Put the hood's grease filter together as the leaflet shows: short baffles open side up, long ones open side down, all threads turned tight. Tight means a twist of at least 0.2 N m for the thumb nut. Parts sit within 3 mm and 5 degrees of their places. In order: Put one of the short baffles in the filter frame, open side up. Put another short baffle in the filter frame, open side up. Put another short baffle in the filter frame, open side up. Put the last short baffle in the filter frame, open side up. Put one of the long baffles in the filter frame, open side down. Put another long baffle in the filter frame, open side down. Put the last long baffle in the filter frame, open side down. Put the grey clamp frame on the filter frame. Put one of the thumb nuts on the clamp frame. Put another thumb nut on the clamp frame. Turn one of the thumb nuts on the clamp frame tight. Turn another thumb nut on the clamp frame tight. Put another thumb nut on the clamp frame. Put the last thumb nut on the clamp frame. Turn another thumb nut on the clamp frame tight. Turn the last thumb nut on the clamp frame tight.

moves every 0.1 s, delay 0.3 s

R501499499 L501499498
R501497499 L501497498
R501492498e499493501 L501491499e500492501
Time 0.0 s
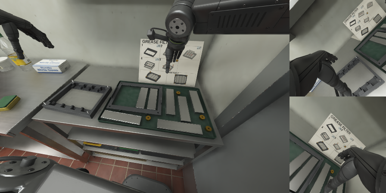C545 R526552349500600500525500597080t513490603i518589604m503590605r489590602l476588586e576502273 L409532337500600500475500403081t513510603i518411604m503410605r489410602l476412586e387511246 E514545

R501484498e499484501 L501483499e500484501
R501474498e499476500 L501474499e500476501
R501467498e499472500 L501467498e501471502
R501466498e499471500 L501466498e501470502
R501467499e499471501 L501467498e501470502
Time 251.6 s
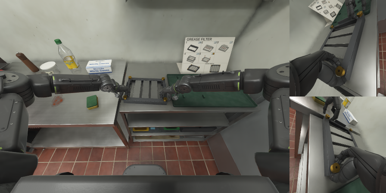C551 R535630352506600495424508565035t512515605i520563605m506563605r491534553l482533548e599547297 L466631356496600494441493420035t513484605i520436605m505437605r492466554l482467549e401553298 E500550

R498501497500447500500t500501500i500499500m500499500 L498501501499448500500t500496500m500501500
R498501497t500505499i499497499m499498499r500500499l500500499 L499501500500469501500t501496499i499502500m500502499
R499501497500486500500t500511497i499495499m499496498r500500497l501500498 L499501499500486501500t503490498i499503499m500504498r500500498l500499499
R499501498500499500500t500515495i499494498m500494497 L500501498500499501500t504484495i499505498m500507497l500500498
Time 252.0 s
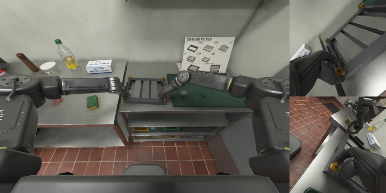C551 R535631352511599500401511503023t513521605i520558606m506557606r491534555l482532550e596560298 L466631357501599490505490401024t512479605i520443605m505443606r492466555l482467550e405557301 E500550

R499501500500522499500l501500498 L500501499500522500500r500500497l501500498
R499501500500546499500t500516496i499493498m500493498r500500498l501500498e519487489 L501501499499546500500t504483496i499507498m499507498l501500498e484494491
R500500500500562499500r500500498 L501501499499562500500t503484496r500500498l501500498
R500499501501568501500t502516496r500500498l500500498 L502500499500567500500r500500498l500500498
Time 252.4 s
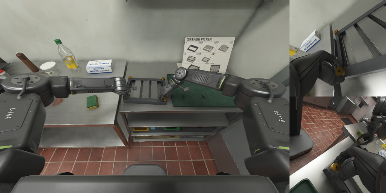C551 R535631352510599502403510476021t513522604i520555605m505555605r491534553l482532549e592562301 L466631357503599491531490405021t511479604i520445605m506445605r492466554l482467549e409558303 E500550

R500500501501567502500r500500498l500500498 L502501499500567499500i499508498r500500498l500500498
R500500500501564502500 L502500499501564499500
R500500500501562502500r500500498l500501498 L501500499501563499500t500486496i499509498r500500498l500500498
R500500500501564501500 L501500499501564499500
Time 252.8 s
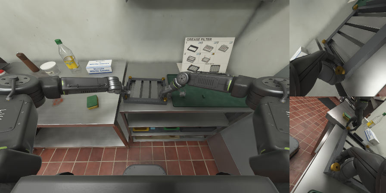C550 R536631353512599496405513530020t512522604i520555605m505555605r492534551l483532547e598557298 L466631357497599489478488403020t514477604i520444605m504445605r492466552l483467546e404556300 E500550

R501500500502566501500 L501500498500566499500
R501500500502571500500r500501498l500501499 L501500498500571498500r500499498l500499499
R502499501502575500500e476513516 L501500497499574498500e532525517
R501499500502562500500 L501500497499561497500
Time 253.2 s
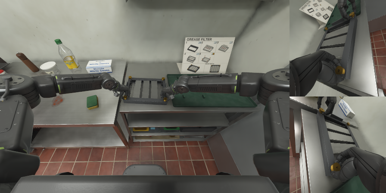C551 R536631352507599490445512583020t512523604i520555605m505555605r492534549l482533544e599550297 L466631357490599493421488439020t514477604i520444605m504445605r492466549l482467544e403556299 E500550

R501500500502540499500 L501500497499540497500
hold
Lt498486496m501506498r499499499l500499499
hold
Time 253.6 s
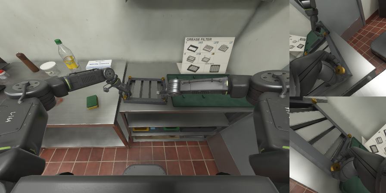C551 R535631352498599489516512598020t512523604i520555605m505555605r492535548l482534543e594554300 L466631357488599502401488508020t514477604i520444606m504446605r492466548l482466543e409564302 E500550

hold
hold
R500499499t502510498i499496499m500496499r500501500 Lt500490498i499505499m500504499r500499500
Rt501502500i500499500m500499500r500501500 L501500498t500498500i500501500m500501500r501500500
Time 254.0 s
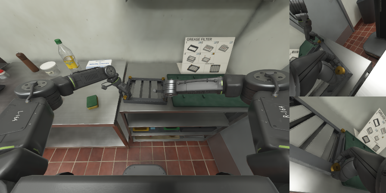C551 R535631352497599490532510594020t511523604i520555605m505555605r492535547l482534543e592555302 L466631357490599503404490525020t513478604i520445605m505446605r491465547l482465543e412565303 E500550

Rt500499500i500501500m500501500r500499500 L501499498t500501500i500499500m500499500r500501500
R500498499500496500500t500499500i500502500m500501500r500499500 L501499498500496501500t500501500i500498500m500498500r500501500
R499497499500476500500t500498500i500502500m500502500 L500498499500476501500t500501500i500497500m500498500
R499496499499453500500t500498500i500503500m500503500e519491488 L500496500500453501500t500501500i500497500m500497500e477486489
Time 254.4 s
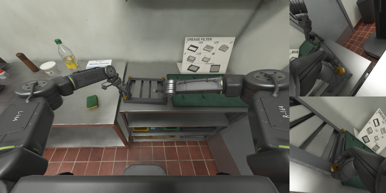C551 R535631352497599490532510594020t511522604i520555605m505555605r492535547l482534543e591555302 L467631357490599503404490525020t512478604i520445606m505446605r491464547l482465542e412565303 E500550

R499496498499436500500t501494500i500506500m500507500r500500501l500500501e522487485 L499496500501436500500t501506500i500493500m500493500r500500501l500500501e471477485
R499497497500429500500t501494500r500498502l500500503e518484488 L500496500501430499500t501505500r500501503l500501503e477469489
R499497498501431501500t501496500i500504500r500499505l500499502 L500497499501431498500t501503500m500495500r500501506l501502505
R499498499501435502500t501499500i500502500l501499505 L501498499501435497500l500501503e494480497
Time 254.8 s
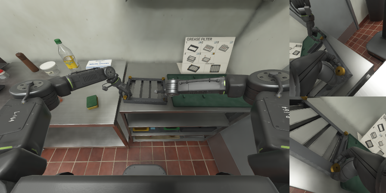C551 R535631352499599489514511598026t511519605i520557605m505558606r492534548l482534543e594554300 L467631356488599500401488506026t512481605i520442606m505443605r492465547l482465542e409563301 E500550

R499498501501438502500t501507500i500497500m501496500r500501506l501499505e504509497 L501498499501438497500t500494500i500505500m500504500r500500506l501501505e495501496
R499498501501437502500i500495500m501494500e503531497 L500499500501437498500t500493500i500506500m500505500
R499499500501434502500 L499499501501433499500i500506500m500505500
R500500498501429502500t500506500i500495500m500494500 L499499502502428500500t500494500i500506500m500505500l500500501
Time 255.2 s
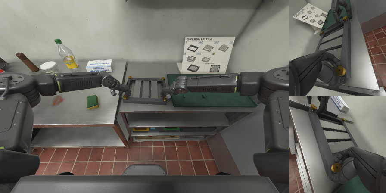C551 R535630351507599489444513582036t512514605i520563605m505564606r492533552l482533546e598549297 L466630357490599493423488438036t513485605i520436606m505437605r492466552l482467547e403554299 E500550

R500502497500426502500t499500500i500495500 L499501501502426500500t500497499i499502499m500502499
R498502496500440503500t500504499i500499500m499498499r500500499l500500499e473519516 L498501501502441500500t500493498i499504499m500503499r500500498l500500499
R498501497500462502500t500510497i499497499m500496498r500500498l500500498e479510513 L498501500502463500500t501487496i499505498m500505498l501500498
R499500498t501516495i499495498m500494497r500500497 Lt502486496i499505499m500505498r500500497
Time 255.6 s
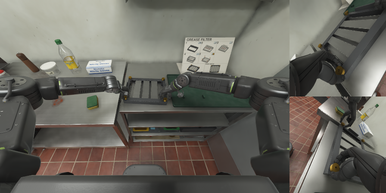C551 R535631352512599496405513528024t513521605i520558605m506558606r492534556l482533550e598559297 L466631356498599488480488403024t513478605i520442606m505442606r492466556l482467550e403558299 E500550

R499500498501495500500m500495498l501500498 L499501499500495501500t503484496i499506499m500505499l501500498
R499500499500517500500t500516496i500494499m500494498r500500498l501500498 L500501500500517501500r500500498l500500498
R499500500500542499500t500515496r500500498 L500501500499541500500t504485496m500505498r500500498l500500498e484491491
R499500500500561499500r500500498l500500498 L500501499499560500500r500500498l500500498
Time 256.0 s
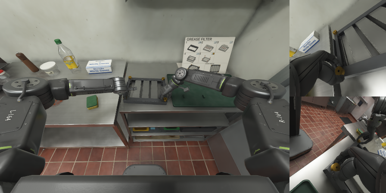C551 R535631352510599502403510477021t513522604i519555605m505555605r492534554l482533549e592563300 L466631357504599490530490405021t511477604i520445605m505444605r492466554l483467548e408561302 E500550

R499500501501569500500t502515496r500500498l500500498e520472489 L501501499500568500500r500500498
R499499501502569501500 L501500499500569500500r500500498l500499498
R500499500501566502500r500500498l500500498e500465501 L501500499501566499500
R500499499501563502500 L501500499501564499500i499507498r500500498
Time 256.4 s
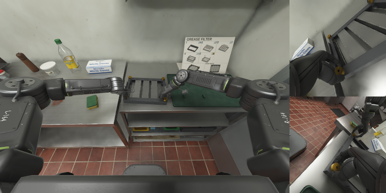C550 R535631352512599498401512508020t512522604i520555605m505556605r492534552l483533547e596561298 L466631357500599489500489401020t513477604i520445605m505444604r492466551l482467546e405559300 E500550

R500500499501564502500 L501500499501565499500
R500500500501568501500r499501498l500501499 L502500499501568499500
R501500500502573501500 L502500498500573499500t500487496i499508498r500499499l500499499
R502499500502576500500e477514515 L502500497499576498500
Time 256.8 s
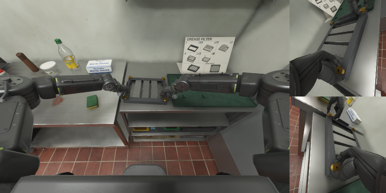C551 R536631352509599491431512572020t513523604i520555605m506556605r492534549l482533545e599551297 L466631357492599491434488426020t513476604i520444606m505443604r492466549l482466544e402556298 E500550

R502499500502562500500 L502500497499563497500
R501500500502540500500t503512497r500501499l500501499 L502500498499541497500t500488496i499507498m500505499r500499499
Rt501506499i499497499m500497499 Lt500494499i500503500m500502500e515503507
R501499499t500501500i500501500m500501500r500499500l500500501 L502499498t501500500i500499500m500499500r500501500
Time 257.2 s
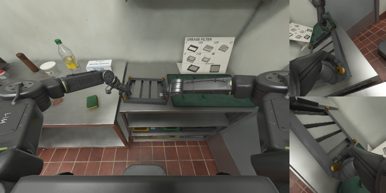C550 R535631352500599488498512599020t512523604i521555605m506556605r491534548l482534544e596554299 L466631357487599499401487489020t514476604i520444605m505444604r492466548l482466543e406563301 E500550

Rt499500500i500502500m500502500r500499501l500499501 Lt501500500i500498500m500498500r500501501
R500498499t500499500i500502500m500502500 L501499498500500500500t500501500i500497500m500497500
R500498499499484499500t500498499i500503500m500503500 L501498499500483500500t500501500i500497500m500497500
R499497499499460499500t500497499i500504500m500504500 L500497500500460500500t500503500i500496500m500496500
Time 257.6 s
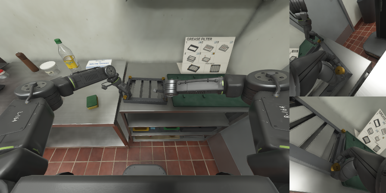C551 R535631352496599491531510594021t512522605i520555605m506556605r492535547l482535543e592555301 L467631357489599503404489524022t514478604i520444606m505444605r492465548l482465543e412565303 E500550

R499496498499440500500t501494499i500506500m500505500r500500502l500500501e522489486 L500496500500440500500t500505500i500495500m500496500r500500502l500501503e471483485
R499496498500430500500t501495500r500501504e520485486 L500496500501431499500t499505500r500499504e475474488
R499497497501429501500r500500504l501499504e513483491 L500496499501430498500t499503500m500498501r500500504l500501505e481469491
R499497499501432501500l500500503 L501497499501433498500e489479494
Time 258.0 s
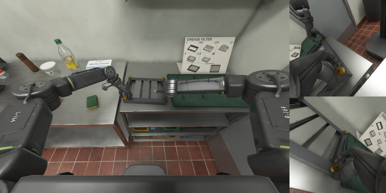C551 R535631352499599489519511598027t512519604i520559605m506560605r492534548l482534544e594554300 L467631356488599501401488511028t514481605i520441605m505440604r492466548l482465543e409565302 E500550

R500498501501436502500t500503500i499498500m500498500r500499504l501499505e503502498 L501498499501435497500t499496500i500503500m500501501r500501504l500501504
R499498502501437502500t500505500i499495500m500495500e503524498 L501499500501436498500t500494500i500505500m500505500e499496499
R499499500501436502500i500495500 L500499501501435498500i500505500e505509503
R499500498501432502500t500504500i500495500m500495500 L500499501502432499500t500495500i500505500m500506500
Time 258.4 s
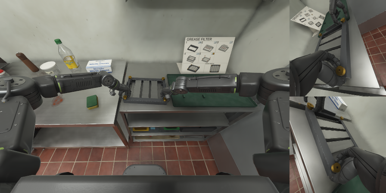C551 R535631351507599489448513584036t513515604i520563605m506563605r492534552l482533547e598549297 L466630357489599494420488442035t513485605i520437605m505437605r492466552l482467548e402556298 E500550

R500501497500427502500t500503500i500495500m500495500 L499500501502427500500t500495500i500505500m500505500
R498501497500435503500t500503500 L498501501502435500500t500497499i500502499m500502499l501500499e527513516
R498501497500456503500t500503500i500499500m500501500 L498501500502456500500t501492498i499503499m500504498r500500498l501499498
R499501497500477502500t500502500i500498500m500499500 L499501499501477500500t502485495i499505498m500505497
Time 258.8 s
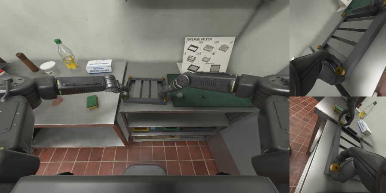C551 R535630352512599496406513533026t513519604i520558605m506558605r492533555l482533550e598556297 L466630356497599488475488404025t513479605i520442605m505441605r492467555l482467550e403557299 E500550

Rt500508499i500496499m500497499r500500499l500500499 L499501499r500500497l501500498
R499500499500510499500t501513497i499493498m499493498r500500497l500500498 L500501499500510501500t503484496i499506499m500505499l500500498
R499500500500535499500t501515496l501500498 L500501500499534501500t503486496r500500498l500500498
R499500501500556499500t502516495i499493498m500492497l501500498e523484487 L500501500499555501500r500500498l500500498e479492487
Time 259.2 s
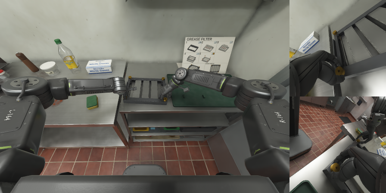C551 R535631352510599502403510478024t513520604i520556605m506557605r492534555l482533550e592563300 L466631357504599490529490405022t512478604i520444605m505444605r492467554l482467549e408560302 E500550

R500500501501567500500t502516496m500493498r500500498l501500498 L501501499500567500500r500500498l500500498
R500500501501568501500t502515496r500500498 L501501499500570499500
R500499500501566502500r500500498l500500498e507471497 L501501499501567499500i499507498r500500498l500500498
R500499500501562502500r500500498l500500498e499473501 L501501499501563499500
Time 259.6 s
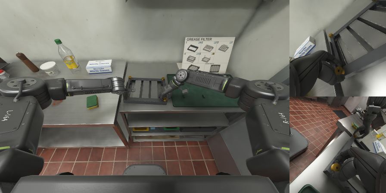C551 R535631352512599500401512495020t512522604i520554605m505555605r492533553l482533548e596562298 L466631357501599489514489402020t513477604i520444605m505444605r492467552l482467547e406560301 E500550

R501500499501563502500 L501500499501563499500
R501500499501566501500t501515496r500500498l500501498 L501500499501566499500t500487496r499499499l500499499
R501499500501571501500 L502500498500570499500
R502499500502575500500e479514514 L502500498500575498500e529525515
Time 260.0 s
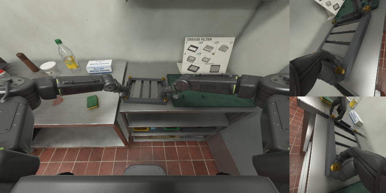C550 R535632352510599493422513561020t513522604i520554605m505555605r492533551l483533546e600553297 L467631357493599490445488417020t514476604i520444605m505444605r492467550l482467545e402557298 E500550

R502499500502569500500t502513497i498492498m500491497r500501499l500501499 L502500497499570497500
R501500500502549500500 L502500497499550497500t498487496r500499499l500499499
R501500499 L502501498
hold
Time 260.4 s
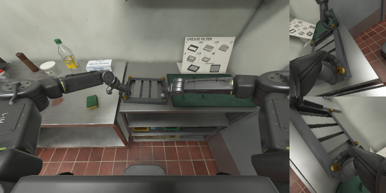C551 R535631352501599488490512599020t512523604i520555605m505556605r492533549l482534544e597553298 L466631357487599498403487482020t514477604i520444605m505444605r491466549l482466544e405562300 E500550

Rt503515496i499493498r500501499l500501499
hold
hold
Rt501512496i499494498m500493497 L502500498t499487497i500505499m500503499r500499499
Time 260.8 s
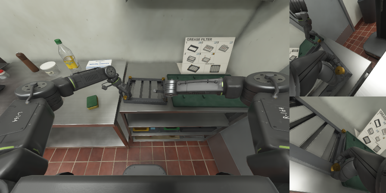C551 R536632352497599490531510594020t512522604i520554605m505555605r492534548l482534543e593556301 L467632357489599502403489523020t513477604i520445605m505445605r492465548l482465543e412566303 E500550

R500499499t500505499i500497499m500497499 L502499497t500495499i500502500m500501500
Rt500499500i500501500m500501500 Lt500501500i500499500m500499500r500501500
R500498499500497500500t500499500 L502499498500497499500r500501501
R500497499500477500500t500498500i500502500m500502500e509493495 L501498499500477500500t500501500i500497500m500498500
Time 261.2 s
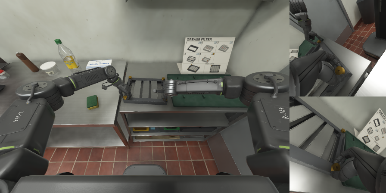C551 R536632352497599490532510594020t513522604i520554605m505555605r492535547l482535543e592556301 L467632357489599502404489524020t513478604i520445605m505445605r492465547l482465543e412566303 E500550

R500496499500454500500t500498500i500502500m500502500 L500497500501453500500t500501500i500497500m500497500e476486489
R499496498500436500500t500496500i500505500m500505500r500500501l500500501 L500496500501436500500t500503500i500495500m500494500
R499496498500429500500t500494500i500507500m500506500r500499503l500498502 L500495499501429499500t500504500i500495500m500494500r500501502l500501501
R499497498501430501500t500496500l501497503 L501496499501431498500i500495500r500501505l500502504
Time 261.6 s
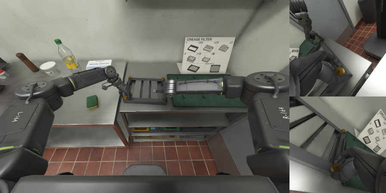C551 R535631352497599490527511596024t513520604i520556605m505557606r492535547l482535543e593556301 L467631356489599502402489519025t513481604i520444605m505444605r492466548l482465543e411566302 E500550

R500498499501433501500r500499506l500499503 L501498499500434497500t500502500r500500504l500501503e490484494
R499498501501436502500t500506500i500495500m500495500r500500506l501499506 L501499500501436497500t500495500i500504500m500504500r500500506l501501506
R499498501501435502500i500495500e500524500 L500499500501435498500i500504500e500501499
R499499500501433502500i500495500m500494500 L500499501502432499500i500504500
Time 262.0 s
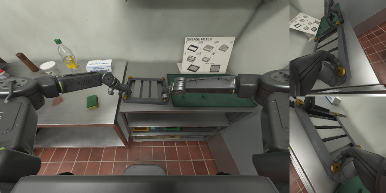C551 R535630352505599488468513594033t513516604i520562605m505562606r492534549l482534544e599551297 L466630357488599496409487460033t513484604i520439605m505438605r492466549l482465543e403557299 E500550

R499500498501428502500t500505500i500495500m500494500l500500501 L499500501502428500500t500496500i500504500m500504500
R499502497500427502500t500502500i500499500m500499500 L499501501502426500500t500496500i500504500m500499500
R498501497500443503500t500507498i499496499m500497498r500500499l500501499 L498501501502443500500i500504500m500499500
R498501497500465502500t501512496i499494498m500495497r499500497l500500498 L498501500502464500500i500501500m500502500
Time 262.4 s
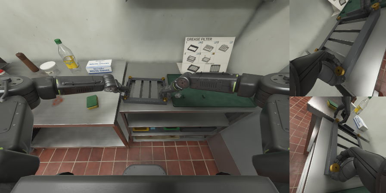C551 R535631352512599494411513543026t513520605i520558605m505558606r492534555l482532550e599555296 L467631356496599489464488408027t513480604i520441605m505440605r492467555l482467549e402557298 E500550

Rt501515496i499493498m500493497l501500498 Lt501492498i499502499m500505499r500500498l500500499
R499500498500497500500l501500498 L500501498500497500500t502486496i499504499m500508498l500500498
R499501499500519499500t500515496r500500498l501500498e507494497 L500501499500520500500r500500497
R499501500500544499500r500500498l500500498 L500501499499544500500t502490498m500505499l501500498e482492490
